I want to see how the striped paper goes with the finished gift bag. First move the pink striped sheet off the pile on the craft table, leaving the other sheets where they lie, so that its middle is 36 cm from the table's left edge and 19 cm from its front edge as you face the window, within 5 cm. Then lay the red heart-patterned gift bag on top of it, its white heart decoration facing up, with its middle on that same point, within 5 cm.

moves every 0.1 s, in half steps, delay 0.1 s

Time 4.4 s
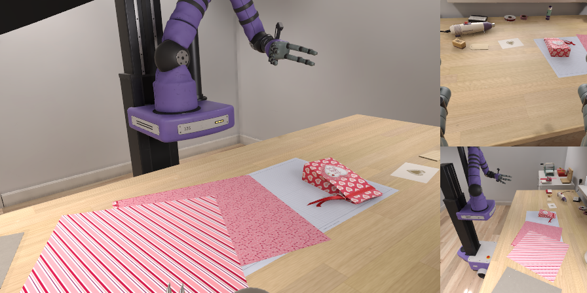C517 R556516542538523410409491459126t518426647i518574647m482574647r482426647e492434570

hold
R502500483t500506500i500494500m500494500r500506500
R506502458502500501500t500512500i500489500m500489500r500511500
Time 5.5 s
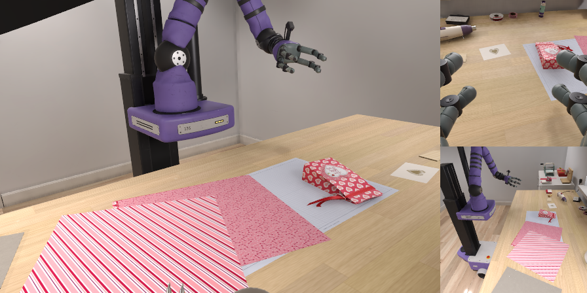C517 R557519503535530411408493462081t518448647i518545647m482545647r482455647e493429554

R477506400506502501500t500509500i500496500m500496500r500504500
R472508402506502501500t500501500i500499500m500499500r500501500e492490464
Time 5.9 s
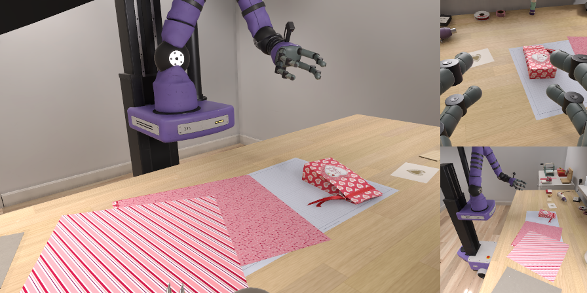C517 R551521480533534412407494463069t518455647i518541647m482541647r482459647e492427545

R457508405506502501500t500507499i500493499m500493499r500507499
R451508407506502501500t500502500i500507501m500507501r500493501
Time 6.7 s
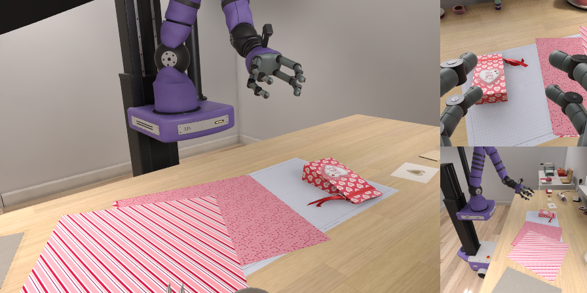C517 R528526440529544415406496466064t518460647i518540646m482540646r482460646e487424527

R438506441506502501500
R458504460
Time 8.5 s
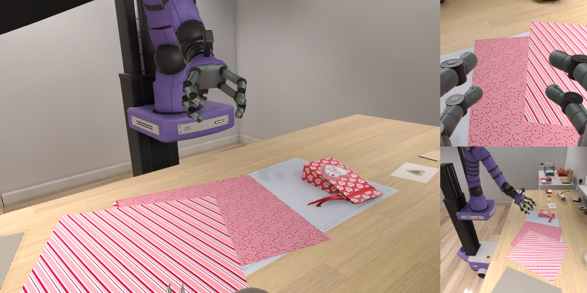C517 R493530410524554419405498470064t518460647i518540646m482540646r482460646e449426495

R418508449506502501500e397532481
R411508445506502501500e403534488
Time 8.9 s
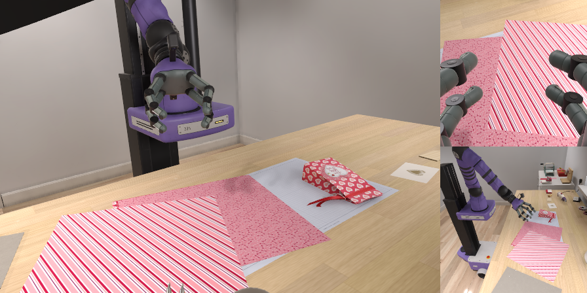C517 R475532398523557421404498471064t518460647i518540646m482540646r482460646e429433491

R408510452507504499500e427536498
R408508452507504499500e434536502
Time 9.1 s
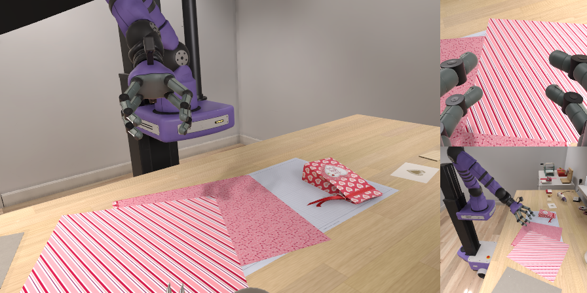C517 R465533393522559423404499472064t518460647i518540646m482540646r482460646e420436491

R410506456506502501500e448530500
R413506459504502502500e467522499
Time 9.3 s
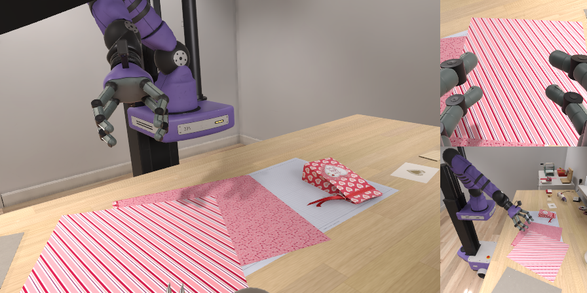C517 R455534388521561424404500473064t518460647i518540646m482540646r482460646e413440491

R422506464504502500500e481516497
R438506472504502500500
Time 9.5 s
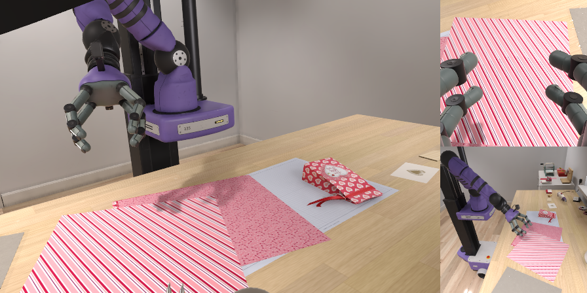C517 R445535383520563425404500474064t518460647i518540646m482540646r482460646e409443491

R457504482
R480502492
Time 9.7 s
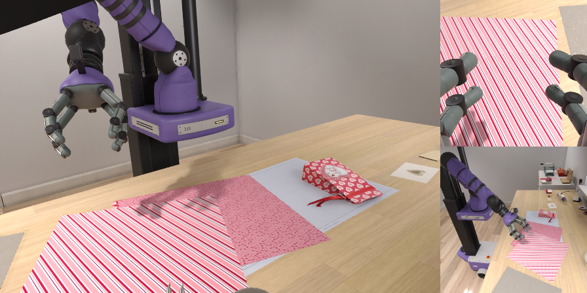C517 R439535380520564426404500474064t518460647i518540646m482540646r482460646e407444490

hold
hold
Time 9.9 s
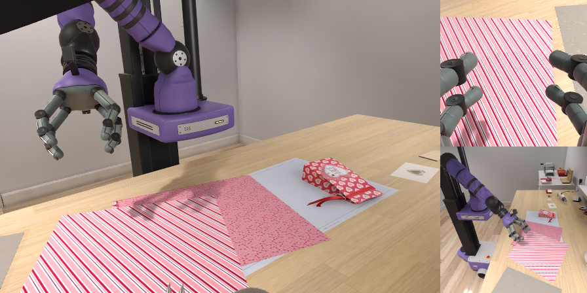C517 R437536380520564426403500474064t518460647i518540646m482540646r482460646e406445490

R497510496510500503500t500502500i500498500m500498500r500502500
R494522495520500506500t500507500i500493500m500493500r500507500
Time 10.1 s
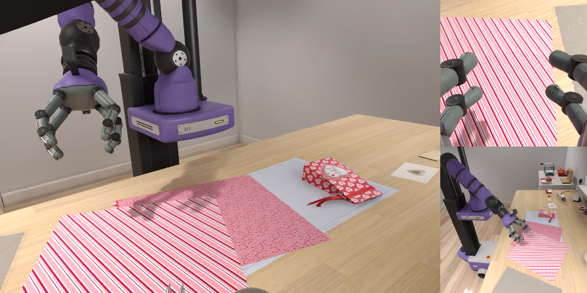C517 R437536380520565427403500474064t518460647i518540646m482540646r482460646e406445490

R494530490528502508500t500512500i500488500m500488500r500512500
R489534490534502509500t500511500i500488500m500488500r500512500
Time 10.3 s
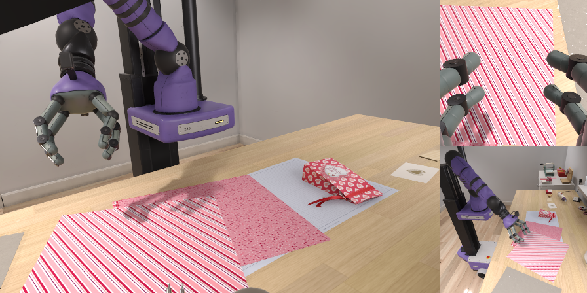C517 R437540379518572433403500474056t518465647i518536646m482536646r482464646e413443487

R489534487536502509500t500508498i500488498m500488498r500512498e615498438
R486534488536502509500t500502500i500499500m500499500r500501500e608516434
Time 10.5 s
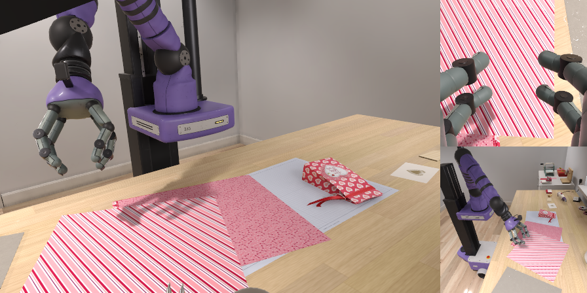C517 R435544378516580443403501474040t518472647i518529646m482528646r482471646e425441480

R486538488536500509500t500504499i500496499m500496499r500504499e595532434
R486540488537500512500t500514496i500481494m500481494r500519494e582548432
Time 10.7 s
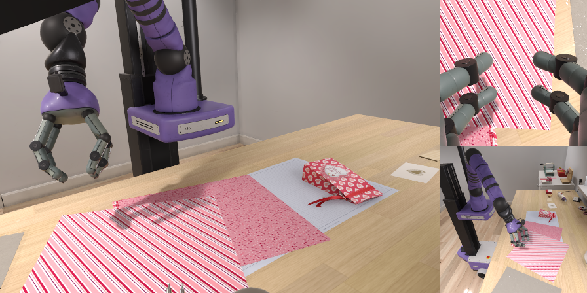C517 R434548377513588454403501475036t518474646i518526646m482526646r482474646e436442473

R486542488537502512500t500500501i500500501m500500501r500500501e571562433
R486542488537502510500t500495502e561576435
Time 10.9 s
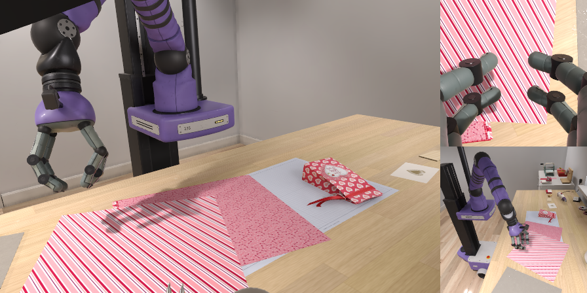C517 R432553376509594467403501475018t518482644i518516643m482516643r482484643e445448466

R486542488537502510500e547588434
R488542489533500510500e535592441
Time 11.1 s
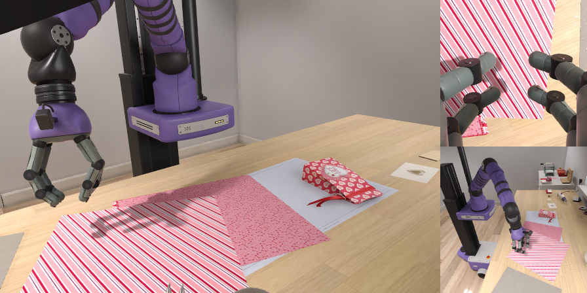C517 R431558375506598481403501475032t518475647i518523646m482523646r482477646e452456459

R491548491528500508500e525592452
R494554495520500506500e518584460
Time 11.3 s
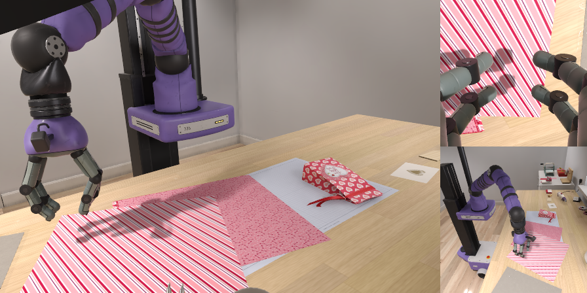C517 R429562374502600492403500475036t518474647i518526647m482526647r482474647e456466452

R497550496512500504500e516564474
R498538499e515540485
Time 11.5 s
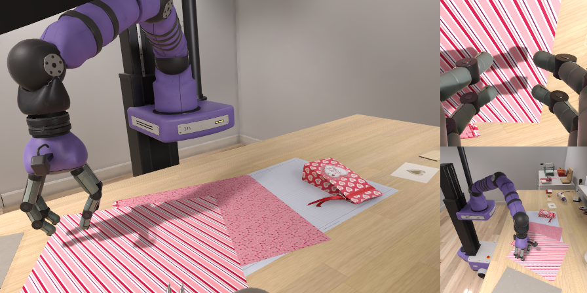C517 R429569374500600499403500475036t518474647i518526647m482526647r482474647e458476447

R498528499e508522493
R498520499
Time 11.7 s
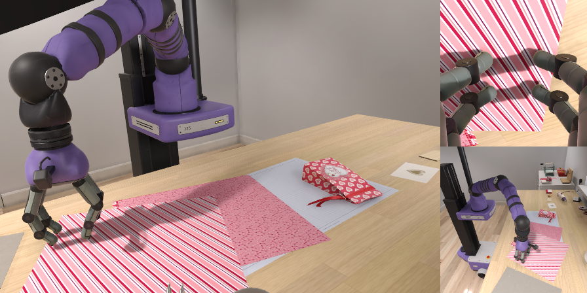C517 R429572374500600500403500475036t518474647i518526647m482526647r482474647e460481446

R499510502
R499508502
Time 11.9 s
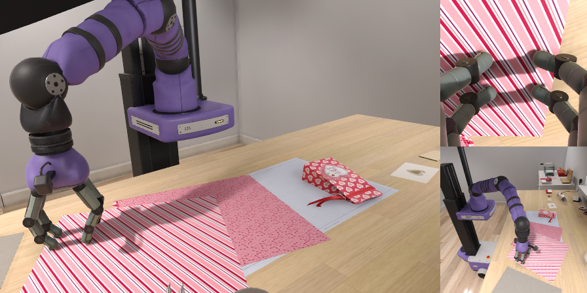C517 R429574374500600500403500475036t518474647i518526647m482526647r482474647e460482445

hold
hold
R490508515500498500500t500500499
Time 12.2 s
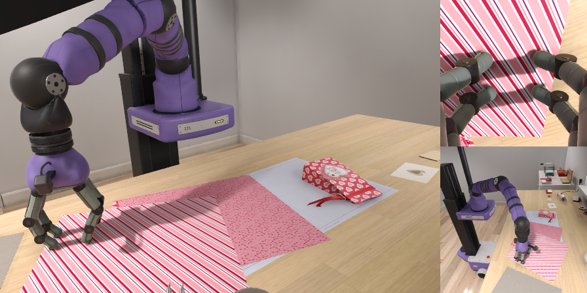C517 R429574374500600500403500475036t518474647i518526647m482526647r482474647e460482445

R478508534500494500500
R465508554500488500500
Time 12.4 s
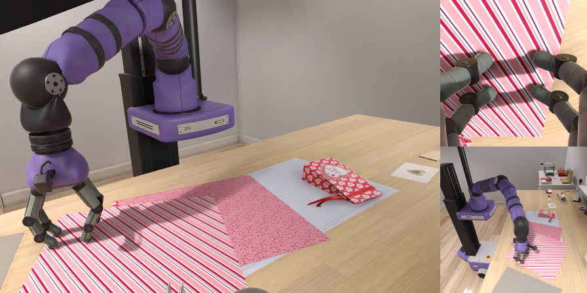C517 R427574376500600500403500474036t518474646i518526647m482526647r482474646e460481446

R458508568500484500500m500501500
R455508583502482501500t500500501
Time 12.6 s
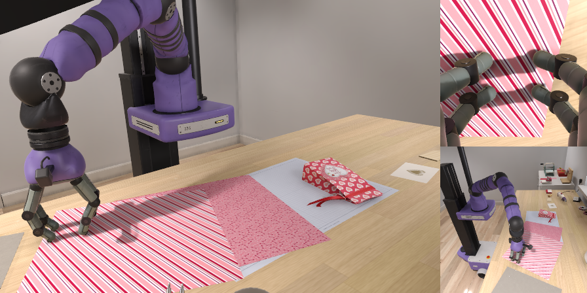C517 R423574381500600499405500469036t518474646i518526647m482526646r482474646e460476447

R454508593502480501500
R464508596501480498500
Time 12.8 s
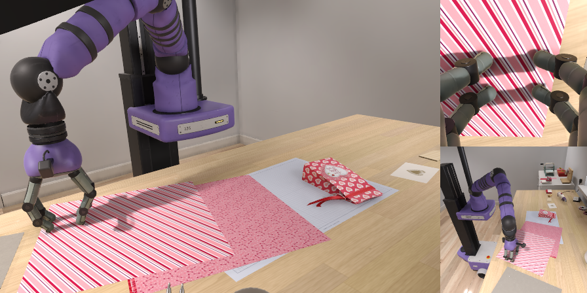C517 R419574390499600499407499462036t518474647i518526647m482526646r482474646e459470450

R478508595501482498500
R498508587502484501500
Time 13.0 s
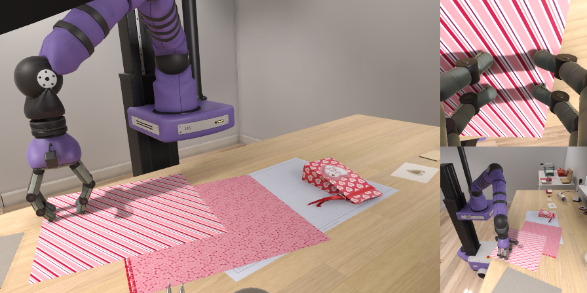C517 R415574400500600499410500456036t518474647i518526647m482526646r482474646e456464453

R518508579502486501500
R538508574503488499500
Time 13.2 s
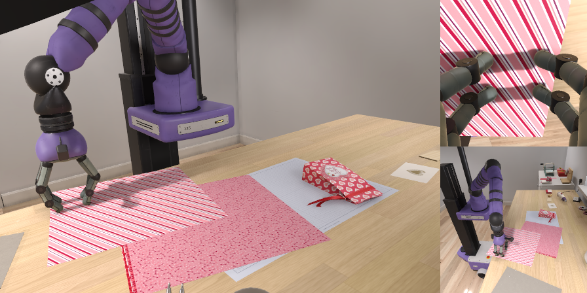C517 R415574409500600499413499451036t518475647i518527647m482527646r482475646e456458457

R555508569503490499500t500499500
R571510568503492499500r500498501
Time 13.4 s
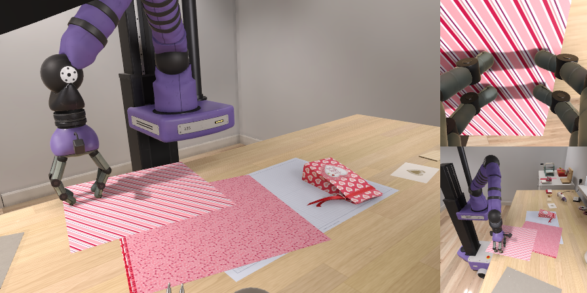C517 R419574416500600499415499447036t518475647i518527647m482527646r482475646e457453461

R581510569503492499500m500499501
R590510569503492499500
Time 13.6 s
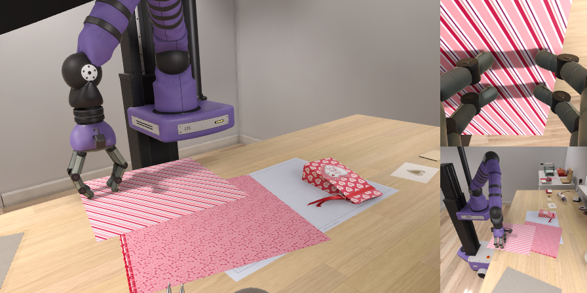C517 R427574423500600499416499445037t518475647i518527647m482528646r482476646e461449465

R593510568503490499500t500498500i500498500m500498501r500497502
R594510567503490499500m500497500
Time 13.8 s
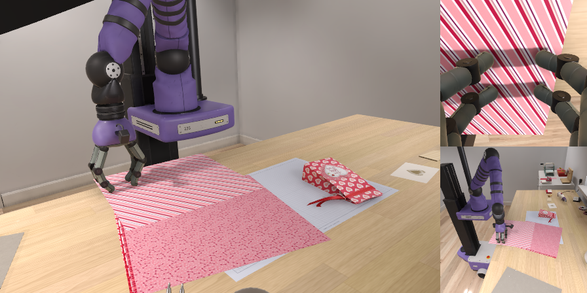C517 R436574430499600499418499443037t518475646i518528647m482528647r482476646e465444469

R595510565504490497500i500497499r500496501
R595510565502490496500r500495501
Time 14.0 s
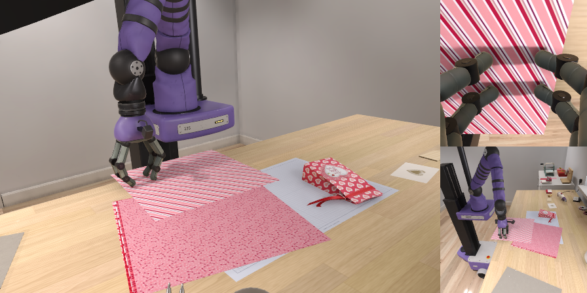C517 R446574437499600499420498440037t518474646i518527647m482528647r482477646e469441474

R594510567501490498500m500496500r500494502
R594510567501490498500m500495500r500494502
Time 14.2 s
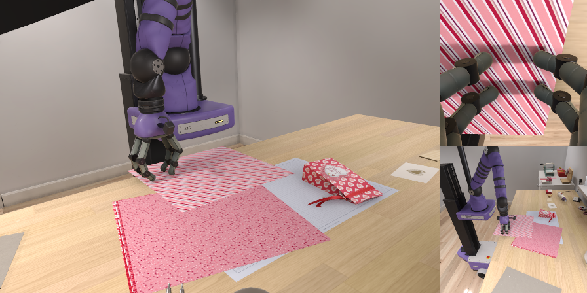C517 R456574443499600499423499437036t518474646i518525646m482528647r482476646e473438478

R592510566501490498500i500501501
R592510566504490497500m500494500r500493502
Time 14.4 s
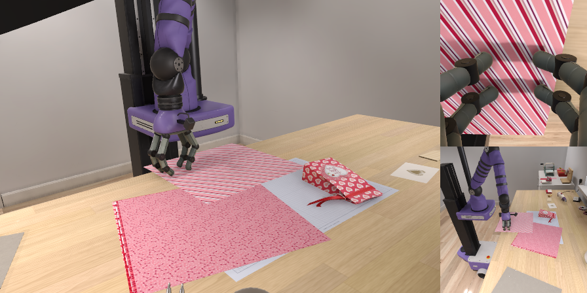C517 R465574450499600499425498434035t518474646i518525646m482528647r482476646e478436483

R594510567504492497500
R594510567501492498500t500500501m500494500r500492502
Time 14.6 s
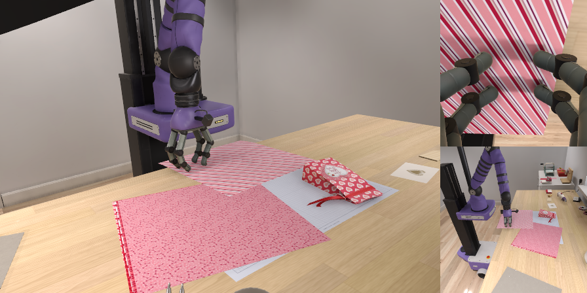C517 R475574457499600500427499431036t518474646i518525646m482528647r482476646e482435488

R593510568501492498500m500494500
R591510567501492498500i500501500m500493500r500492502
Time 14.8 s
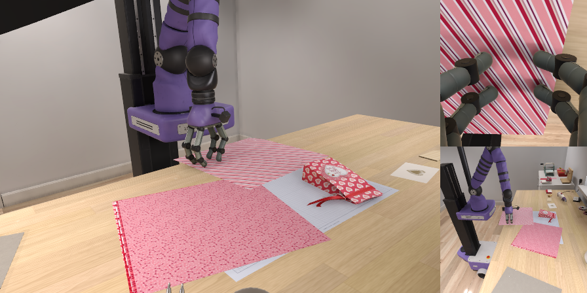C517 R485574463499600499429499429036t518474646i518526647m482528647r482476646e487434493

R591510567501492498500r500491502
R590510569503492499500m500493499
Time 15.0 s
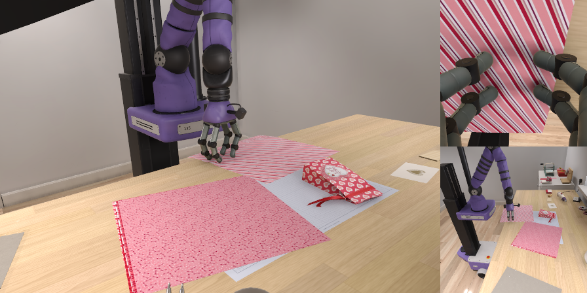C517 R494573470499600499431499428036t519474647i518526647m482527647r482476646e492433499

R591510567503494499500r500491502
R594510562501496498500r500491502
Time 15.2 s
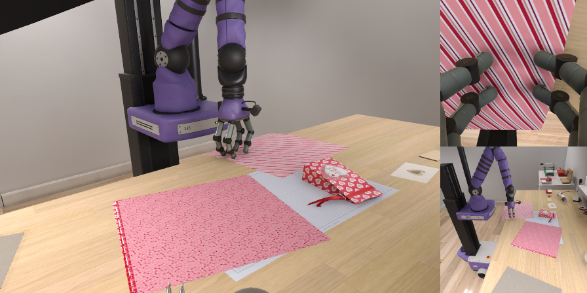C517 R504573477499600500433499426036t519474647i518526646m482526647r482475646e497433506

R597510557r500490502
R600510545501500498500e555524560
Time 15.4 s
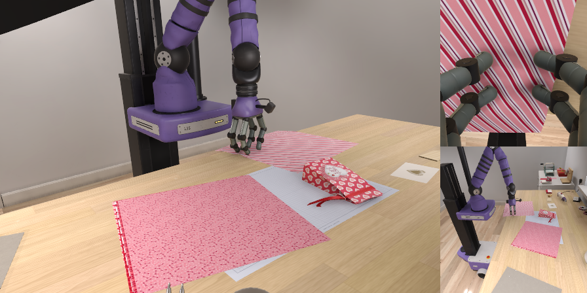C517 R514574483500600499434499425036t519474647i518526646m482526647r482475646e502434512

R604510534500504500500e556530558
R609510520500508500500e556534549
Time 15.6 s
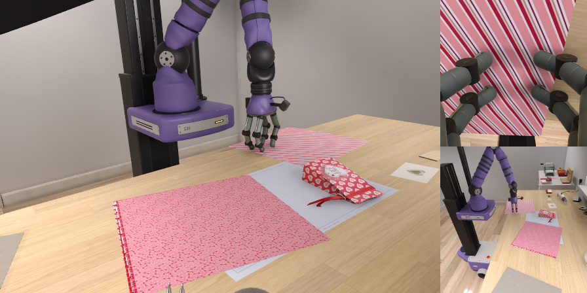C517 R525574487500600500433500426036t519474647i518526646m482525646r482474646e507436520

R608510509500512500500
R597508500500514500500m500503500
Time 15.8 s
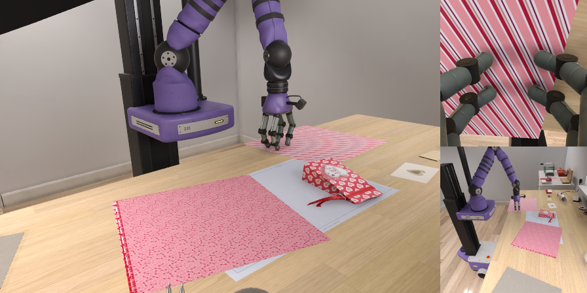C517 R536574489500600500430500428036t519474647i518526646m482521646r482474646e513439525

R584508498500512500500m500504500
R565508496500510500500t499499500i500500501m500504501
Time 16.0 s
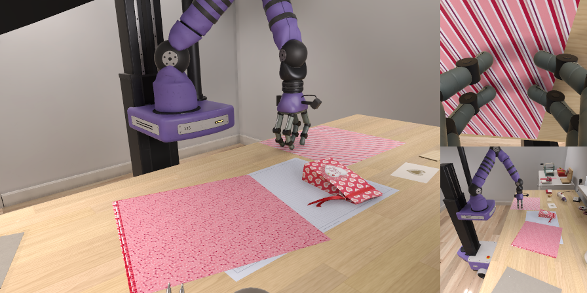C517 R546574489500600500427500432036t519474647i518526646m482522646r482473647e518443529

R547508497500508500500r500492502
R528508499m500502500
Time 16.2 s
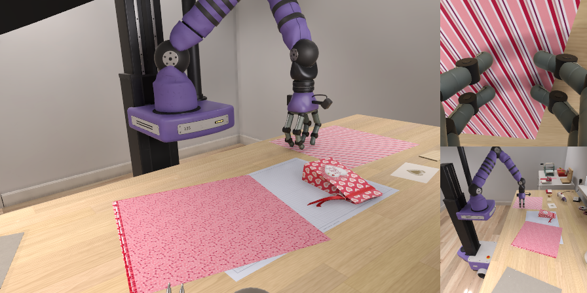C517 R553574488500600500424500434036t518474647i518526646m482524646r482473647e521446531

Rt500499500m500502500
Rt501500500r500493502
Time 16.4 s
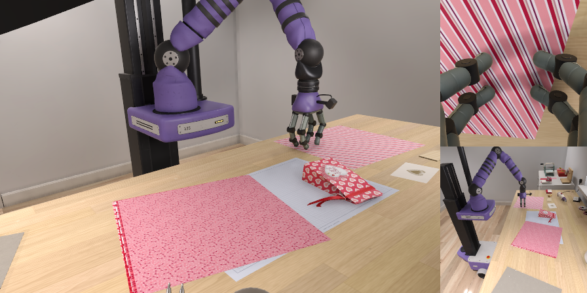C517 R555574488500600500424500435036t518474647i518525646m482525646r482473647e523447531

hold
R499504502t500498500i500504501m500503500r500490502
R499482502t500492500i500511501m500509500r500484501
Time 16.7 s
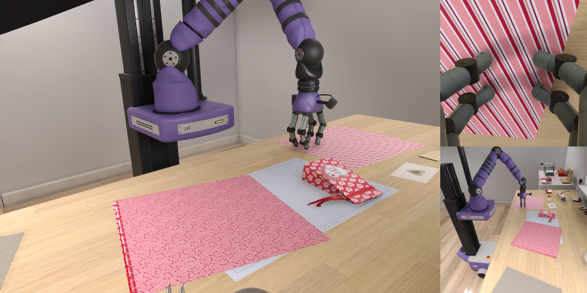C517 R555574488500600500424500435036t519473647i518525646m482526646r482472647e523448531

R500454500498500499500t500487500i500519500m500514500r500476500
R499428488495502497500t500483500i500518499m500517500r500484498
